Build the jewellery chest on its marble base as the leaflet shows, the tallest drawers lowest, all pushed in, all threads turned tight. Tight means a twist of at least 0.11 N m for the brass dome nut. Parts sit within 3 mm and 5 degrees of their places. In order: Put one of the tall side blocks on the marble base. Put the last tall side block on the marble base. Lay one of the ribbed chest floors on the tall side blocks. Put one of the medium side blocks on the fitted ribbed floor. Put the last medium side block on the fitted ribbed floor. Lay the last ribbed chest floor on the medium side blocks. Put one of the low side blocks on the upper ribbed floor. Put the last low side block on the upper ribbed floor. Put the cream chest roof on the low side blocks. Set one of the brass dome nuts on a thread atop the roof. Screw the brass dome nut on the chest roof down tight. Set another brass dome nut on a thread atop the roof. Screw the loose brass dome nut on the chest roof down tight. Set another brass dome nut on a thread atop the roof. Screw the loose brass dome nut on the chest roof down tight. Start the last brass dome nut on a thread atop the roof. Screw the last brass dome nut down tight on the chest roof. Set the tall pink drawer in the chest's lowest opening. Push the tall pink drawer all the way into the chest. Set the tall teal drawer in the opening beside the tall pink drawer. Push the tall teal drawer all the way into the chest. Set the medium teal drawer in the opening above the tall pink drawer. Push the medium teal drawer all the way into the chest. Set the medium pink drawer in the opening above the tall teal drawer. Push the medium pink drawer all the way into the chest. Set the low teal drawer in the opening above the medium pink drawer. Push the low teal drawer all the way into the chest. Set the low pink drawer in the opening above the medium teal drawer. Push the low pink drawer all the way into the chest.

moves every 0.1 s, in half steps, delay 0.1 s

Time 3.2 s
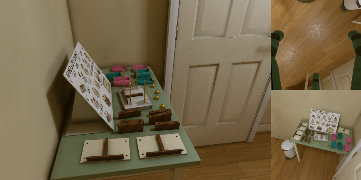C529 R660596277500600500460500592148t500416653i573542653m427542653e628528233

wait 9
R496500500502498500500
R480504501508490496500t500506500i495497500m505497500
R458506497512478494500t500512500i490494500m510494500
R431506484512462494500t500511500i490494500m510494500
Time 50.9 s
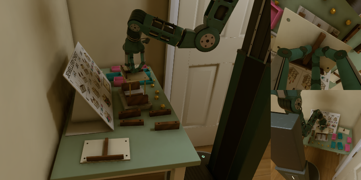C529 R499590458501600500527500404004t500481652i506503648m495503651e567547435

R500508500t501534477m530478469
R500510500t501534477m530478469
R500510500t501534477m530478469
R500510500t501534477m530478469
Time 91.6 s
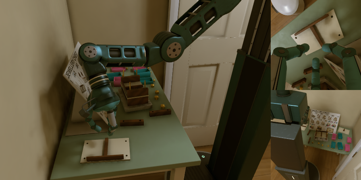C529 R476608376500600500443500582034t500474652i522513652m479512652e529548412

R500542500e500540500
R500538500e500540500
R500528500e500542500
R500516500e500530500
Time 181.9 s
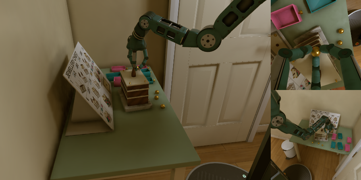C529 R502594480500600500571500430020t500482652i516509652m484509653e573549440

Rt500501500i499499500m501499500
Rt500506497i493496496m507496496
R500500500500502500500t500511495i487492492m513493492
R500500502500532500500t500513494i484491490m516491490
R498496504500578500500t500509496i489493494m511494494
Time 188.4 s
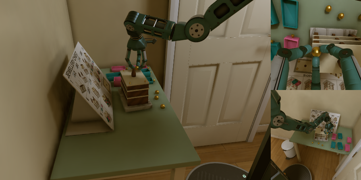C529 R503594480500600500488500401023t500480652i517510652m482510653e562541440

R500502500500388500500t500499500i501501500
R502504498500396502500t500502500i498499500m503498500
R502504498500434502500t500505500i496498500m505497500
hold
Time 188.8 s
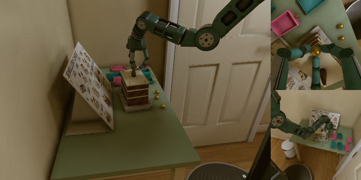C529 R502594480500600500563500422025t500480652i518510652m482511653e572548439

Rt500499500i498499500m505497500
Rt500503499i497498499m504498498
Rt500508496i491494495m509495494
Rt500513494i485491491m514492491
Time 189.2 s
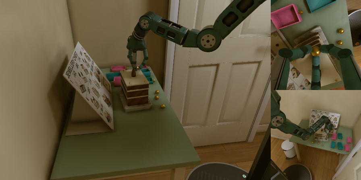C529 R502595480500600500571500430019t500481653i516509653m486508653e574549440

R502500500500508500500t500510495i487492493m512493493
R500496502500546500500t500509496i489493494m510494494
R500496504500588500500m510494495
R500494504500608500500
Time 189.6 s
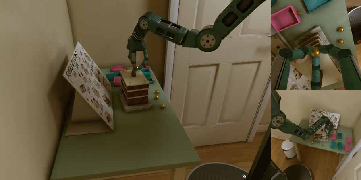C529 R503595480500600499561499421016t500483652i515508652m486508652e573549439

R502494504502610500500t500510496i488493494m512493494
R504496502502612498500t500511495i487492493m515491492
R504496502500612500500t500512494i485491491m516490490
R502498500500606500500
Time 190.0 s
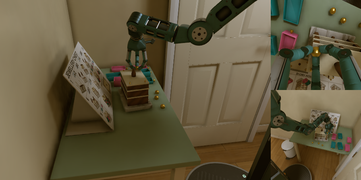C529 R503595480500600500485500401016t500484652i514508652m486508652e562541440

R500498498500602500500t500510495i487492493m514492492
R500498498500570498500t500504498i495497497m506497497
Rt500499500i501500500m499500500
R502496500500474500500t500499500m499501500
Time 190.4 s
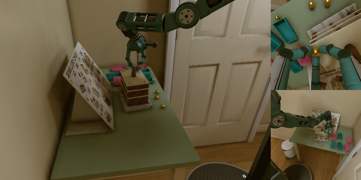C529 R502595480500600500426500433017t500483652i515508652m486508652e550526444

R506494502500428500500t500499500i501501500m498501500
R506496502500402500500t500498500i501501500m498501500
R502498502500392500500i502501500m498501500
R498500500500390500500i501501500
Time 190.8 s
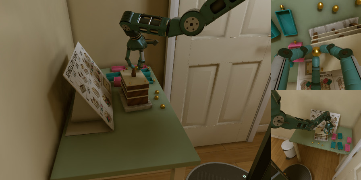C529 R503594480500600500459500409022t500481652i517510652m483510653e558536441

R496502500500388500500
R498502500500386500500
R502502498500388502500t500499500
R502502496500414502500t500505500i496498500m505497500
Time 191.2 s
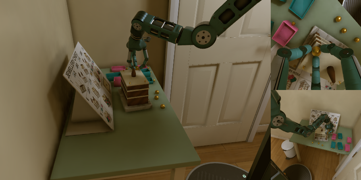C529 R502594480501600500539499408024t500480652i518510652m482511653e569546439

R502502498500456502500t500505500
R500502500500490500500i496498500m505497500
Rt500501499i499500500m502499499
R500502500500526500500t500506497i494496496m508495495
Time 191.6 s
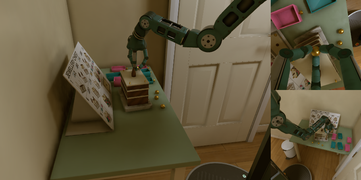C529 R503594480500600500571500430019t500482653i516509653m485509653e574549439

R500500504498568500500t500511495i487493493m514492492
R500498504498600500500t500514494i484491491m517490490
R500498504500612498500t500513494
R502498502502612498500
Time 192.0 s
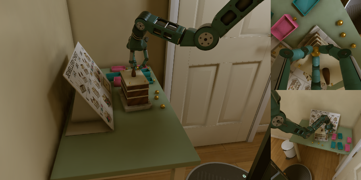C529 R503595480500600499536499407017t500484652i514508652m485508652e569546439

R504496502502612500500
R504498500502610500500
R500500500500604500500
R498500498500586498500t500507497i491495496m510494495
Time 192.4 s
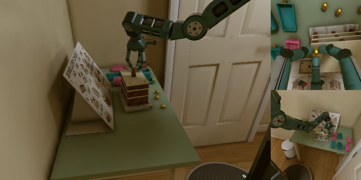C529 R503595480499600500456500410016t500484652i514508652m485508652e557536441

R500500500500548500500t500501499i498499499m502499499
R500498500498502500500t500499500i501500500m499500500
R502498502498450500500t500499500i501501500m498501500
R504496502500414500500t500498500i501501500m498501500
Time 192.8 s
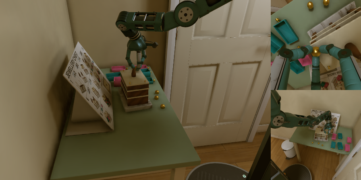C529 R503595480500600500427500432019t500482652i516509652m484509653e551527444

R504498502500396500500t500498500i501501500m498501500
R500498500500392500500t500498500m498501500
R498500500500390500500
R496502500500388500500t500499500
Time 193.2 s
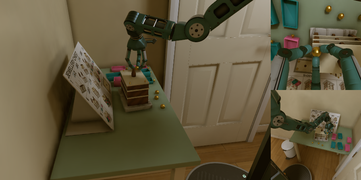C529 R503594480500600499488499401024t500480652i517510652m482511653e562541440

R500502498500388502500t500499500
R502502498500396502500t500503500i498499500m503498499
R502502498502434502500t500505500i496498500m505497499
R502502500
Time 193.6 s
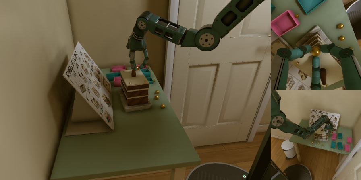C529 R502594480500600499556499417025t500479652i517510652m481511653e573549439

Rt500500499i498499500m504498500
R500502500498510498500t500503499i497498499m503498499
R500502502498548498500t500508496i491495495m509495495
R500500504500586500500t500513494i485491491m514492491
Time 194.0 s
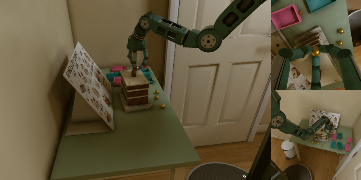C529 R503594480500600500569500428019t500482652i516509653m485509653e574549439

R500498504500606500500t500514493i484490490m516491490
R502496502500612500500t500513494
R504496502502612498500
R504496500502612498500
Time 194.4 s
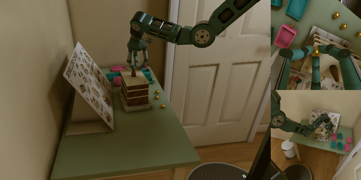C529 R503595480500600499516499401016t500484652i514508652m485509652e565544439

R502498500500608500500t500512495
R498500498500602500500t500510496i487493493m514492492
R498500498500570500500t500504498i494497497m506497497
R500500500500526500500t500500499i501500500m499500500
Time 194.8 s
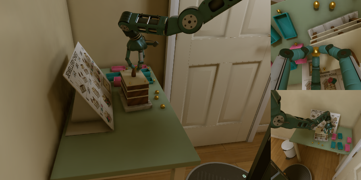C529 R503595480500600500440500420016t500484652i514508652m485509652e553529443

R502498500498474500500t500499499m499501500
R504496502498430500500t500499500i501501500m498501500
R504496502500402500500t500498500i501501500m498501500
R500498502502392500500
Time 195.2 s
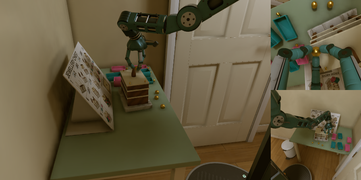C529 R503594480500600499442499418021t500482652i516509652m483510652e555532443

R498500500500390500500
R496500500500388500500i501501500
R498502500500388500500t500499500
R502504498500388500500t500498500i502501500
